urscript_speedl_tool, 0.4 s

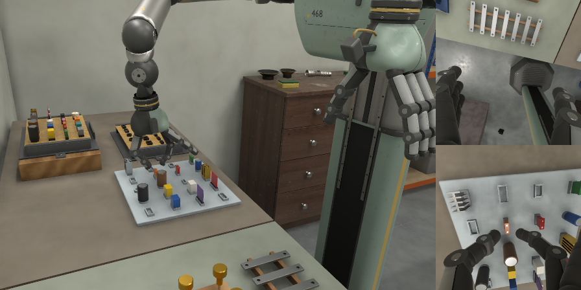R -149 384 843, 9 99 5, 90 -11 41, 21, tips 0 -20 145, 23 102 129, 0 18 147, -23 103 129. L 229 161 491, 1 100 0, -55 1 84, 126, tips 0 76 145, 23 -74 147, 0 -74 147, -23 -74 147. Base. Camera 433, 1 37 93, 100 -3 0

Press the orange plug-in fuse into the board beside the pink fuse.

speedl(in_tool([0.001, -0.001, 0.008, 0.01, 0.00, 0.00]), a=5) # right
rq_move(212) # right
set_thumb([0.000, 0.000, 0.000]) # right
set_index([0.000, 0.000, 0.000]) # right
set_middle([0.000, 0.000, 0.000]) # right
set_ring([0.000, 0.000, 0.000]) # right
speedl(in_tool([-0.001, 0.001, 0.000, 0.00, 0.00, 0.00]), a=5) # left
rq_move(0) # left
set_thumb([0.000, 0.000, 0.000]) # left
set_index([0.000, 0.000, 0.000]) # left
set_middle([0.000, 0.000, 0.000]) # left
set_ring([0.000, 0.000, 0.000]) # left
set_base([0.000, 0.000, 0.000])
